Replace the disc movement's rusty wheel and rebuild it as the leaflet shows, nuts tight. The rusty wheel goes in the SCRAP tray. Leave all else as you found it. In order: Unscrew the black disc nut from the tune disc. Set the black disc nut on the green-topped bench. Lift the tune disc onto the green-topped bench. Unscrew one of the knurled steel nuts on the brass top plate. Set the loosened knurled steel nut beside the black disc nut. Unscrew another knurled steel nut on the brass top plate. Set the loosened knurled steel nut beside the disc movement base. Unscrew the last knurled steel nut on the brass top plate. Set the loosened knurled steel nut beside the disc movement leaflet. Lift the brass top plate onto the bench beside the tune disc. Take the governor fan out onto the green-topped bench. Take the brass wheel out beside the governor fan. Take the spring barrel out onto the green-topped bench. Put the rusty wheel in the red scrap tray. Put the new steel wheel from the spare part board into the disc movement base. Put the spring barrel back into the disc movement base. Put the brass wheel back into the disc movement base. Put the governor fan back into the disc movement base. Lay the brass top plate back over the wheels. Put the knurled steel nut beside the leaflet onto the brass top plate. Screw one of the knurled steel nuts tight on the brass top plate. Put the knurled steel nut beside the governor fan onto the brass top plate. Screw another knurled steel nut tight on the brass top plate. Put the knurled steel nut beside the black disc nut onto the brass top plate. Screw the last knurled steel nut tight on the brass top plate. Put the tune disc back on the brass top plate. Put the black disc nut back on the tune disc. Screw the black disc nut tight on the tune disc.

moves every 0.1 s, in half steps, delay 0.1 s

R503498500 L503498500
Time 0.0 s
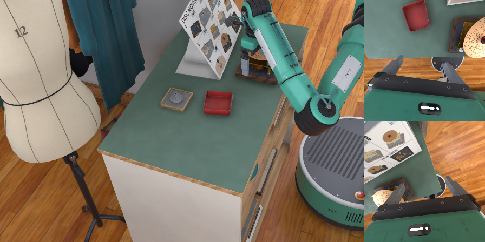C548 R557754666500600500558500582110e633711720 L536752538501600500558500582110e572737462

B500502500
B499507500
B497514500
B495522500
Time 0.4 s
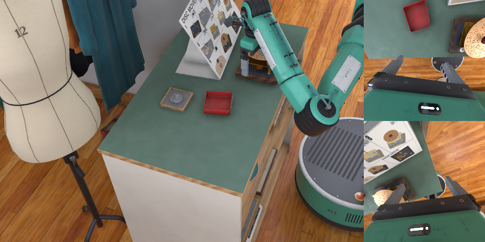C548 R556754665500600500558500582110e632711718 L535752537501600499558500582110e572737461

B494529500
B493536501
B492542501
B491547500
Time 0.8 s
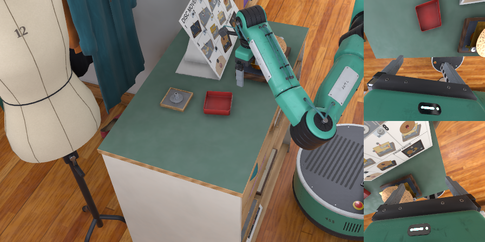C548 R550754651500600500557500582110e627711707 L529752523501600500558500582110e567737450

B490552500
B489557501
B488561501
B488564501
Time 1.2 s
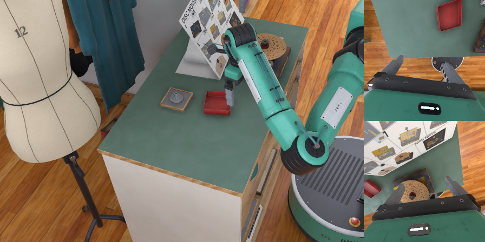C548 R540754629500600500557500582110e617711686 L519752501501600500558500582110e558737428

B487567501
B487567501
B487569500
B487568500
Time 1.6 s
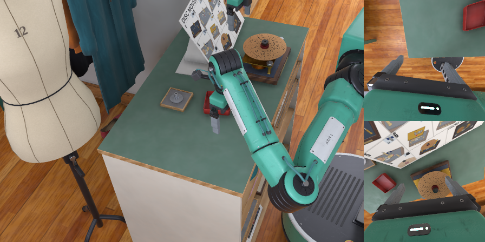C548 R527754601500600500557500582110e605711659 L507752473501600500557500582110e546737401

B486568501
B487565501
B488563501
B488560501
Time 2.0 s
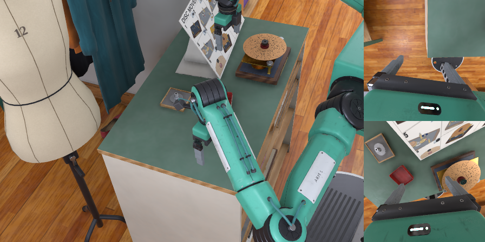C548 R515754573500600500557500582110e592711631 L495752445501600500557500582110e534737373

B489557500
B490553500
B491547501
B492541501
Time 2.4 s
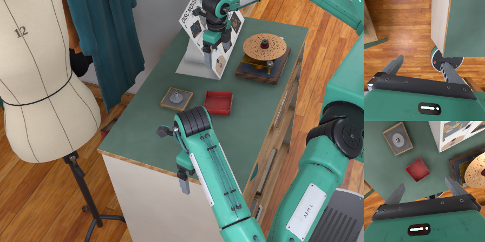C548 R505754550500600500557500582110e582711607 L485752422501600500557500582110e523737349

B493535500
B494529500
B496522500
B497515500
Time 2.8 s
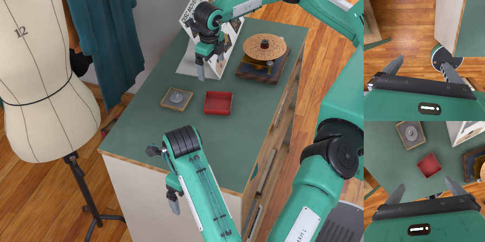C548 R499754537500600500557500582110e575712593 L479752409501600500557500582110e517737335

B499507500
hold
hold
hold
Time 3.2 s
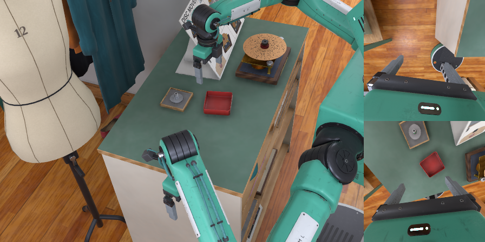C548 R497754535500600500557500582110e573712589 L478752407501600500557500582110e515736331

hold
hold
hold
hold
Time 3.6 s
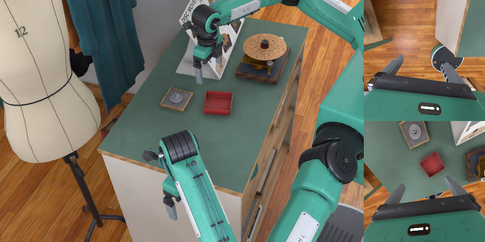C548 R497754534500600500557500582110e573711589 L478752406501600500557500582110e515737331

R506498503500502500460
R513500510500510500460
R521502521500524500460
R532502536500548500460
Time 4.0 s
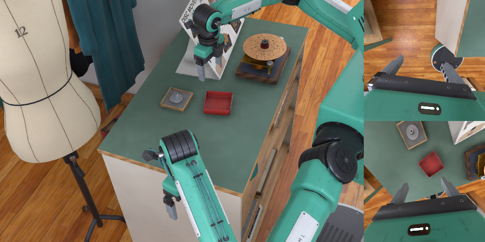C548 R499754536500600500561500579077e574711589 L478752406501600500557500582110e515737331

R539502543500570500466
R542504546500590500500
R541504544500602500500
R541504541500608500500e544490527
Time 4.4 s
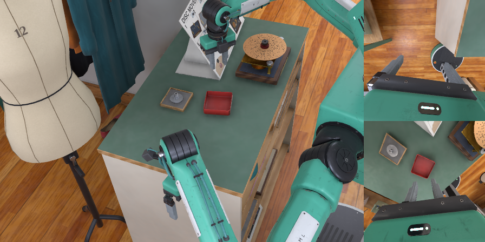C548 R507756545500600500595500532036e583711596 L478752406501600500557500582110e515737331

R542504543500610500500e549484527
R542504546500608500500
R542504546500608500500
R541504544500610500500
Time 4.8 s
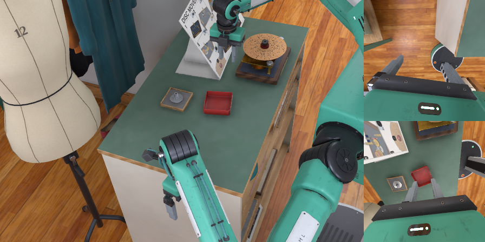C548 R515757555500600500587500451036e594709603 L478752406501600500557500582110e515737331

R541504544501608499500
R541504544501608499500e548488517
R541504544500610500500e549488516
R541504544500608500500e548492514
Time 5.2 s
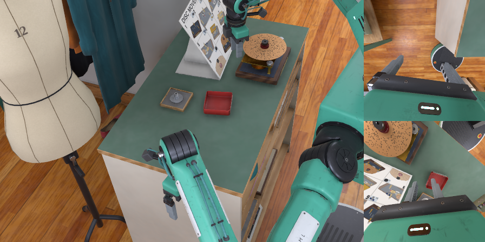C548 R523758565500600500523500403036e605707608 L478752406501600500557500582110e515737331

R541506544500608500500e551494514
R541504544500610500500
R542504543501608499500
R541504544501608499500
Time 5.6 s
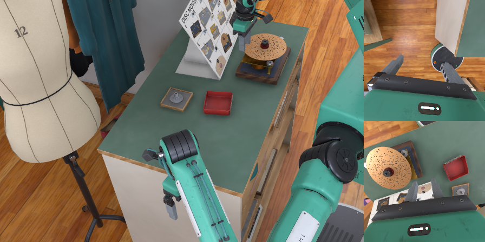C548 R532760574500600500443499418036e617705611 L478752406501600500557500582110e515737331

R541504544501610499500e548496509
R541504544501608499500e548494506 L503498500
R541504544500608500500e551498506
R541506544500608500500e547502505
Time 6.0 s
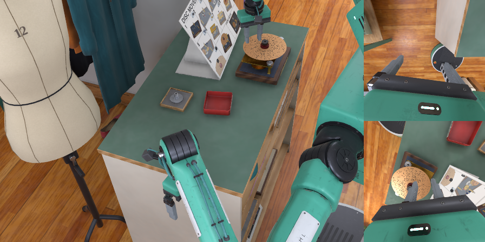C548 R541761584500600500401500487036e628705613 L478752406501600500557500582110e515737331

R541506544501606499500e547502505
R541510544501594499500e542506503
R538514541501578499500e544510505
R535524536500552500500e537512503
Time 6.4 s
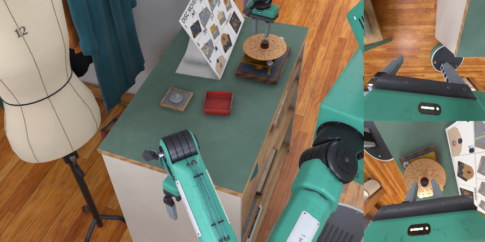C548 R549763594500600500419500558036e639705614 L478752406501600500557500582110e515737331

R530532530500530500500e528516503
R517528517500514500500
R507522504
R503512500
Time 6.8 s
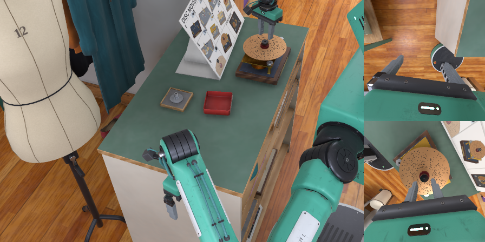C548 R554769599500600500433500574036e646709615 L478752406501600500557500582110e515737331

hold
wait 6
R503496500
hold
hold
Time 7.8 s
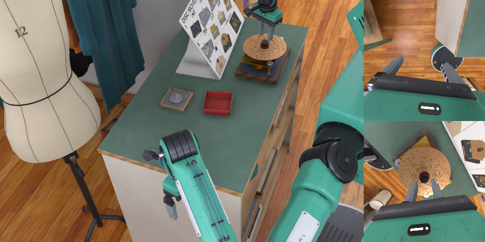C548 R554770599500600500433500574036e646709615 L478752406501600500557500582110e515737331

hold
R501514499
R500528497
R500532497
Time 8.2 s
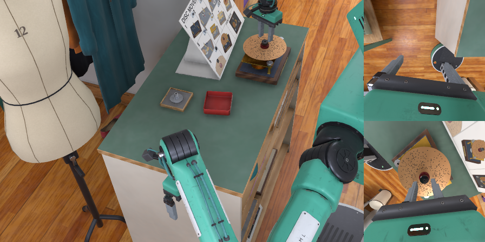C548 R554772599500600500433500574036e646710615 L478752406501600500557500582110e515737331

R501528499
R503516500
hold
hold
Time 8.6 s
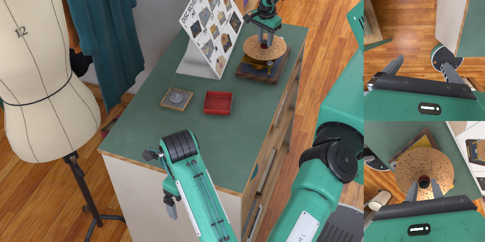C548 R553777599500600500433500574036e645712615 L478752406501600500557500582110e515737331

R504500499500500500464
hold
hold
R501498499
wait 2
R503498500500454500500
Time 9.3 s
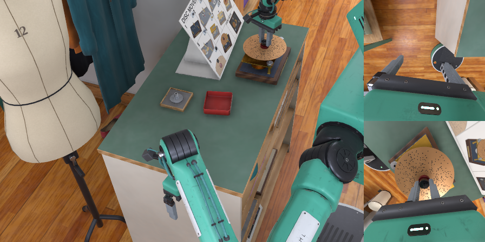C548 R553777599500600500433500574025e645712615 L478752406501600500557500582110e515737331

R503498500500406500500e496504501
R503498500500392500500
R503498497500390500500
R504498499499392501500e497504500
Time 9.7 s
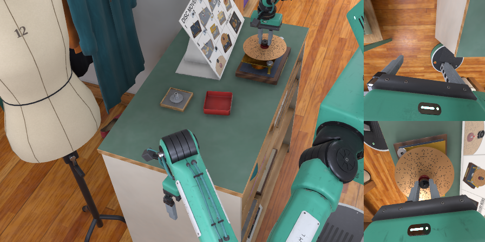C548 R553777599500600500404500527025e645713616 L478752406501600500557500582110e515737331

R504498499499392501500
R504498499500390500500
R504498499500390500500
R504498499499390501500e497502500
